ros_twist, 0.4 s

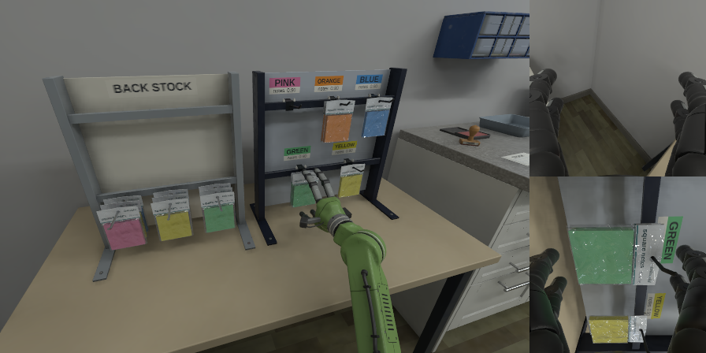R 760 -197 121, 97 22 -1, 1 1 100, 126, tips 18 -71 146, 18 71 147, -18 71 146, -18 -72 147. L 325 587 371, 52 83 -20, 85 -48 21, 126, tips 18 74 147, 18 -74 147, -18 -74 147, -18 74 147. Base. Head -5 27. Camera 124 -7 513, 89 -8 -46, -9 -100 0

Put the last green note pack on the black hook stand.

right_twist: {linear: {x: -0.177, y: 0.020, z: 0.002}, angular: {x: 0.00, y: 0.00, z: 0.00}}
right_gripper: {position: 0.126}
right_thumb: {thumb_x: 0.000, thumb_y: 0.000, thumb_z: 0.000}
right_index: {index_x: 0.000, index_y: 0.000, index_z: 0.000}
right_middle: {middle_x: 0.000, middle_y: 0.000, middle_z: 0.000}
right_ring: {ring_x: 0.000, ring_y: 0.000, ring_z: 0.000}
left_twist: {linear: {x: -0.001, y: 0.000, z: 0.000}, angular: {x: 0.00, y: 0.00, z: 0.00}}
left_gripper: {position: 0.126}
left_thumb: {thumb_x: 0.000, thumb_y: 0.000, thumb_z: 0.000}
left_index: {index_x: 0.000, index_y: 0.000, index_z: 0.000}
left_middle: {middle_x: 0.000, middle_y: 0.000, middle_z: 0.000}
left_ring: {ring_x: 0.000, ring_y: 0.000, ring_z: 0.000}
cmd_vel: {linear: {x: 0.000, y: 0.000}, angular: {z: 0.000}}
head: {pan: 0.00, tilt: 0.00}
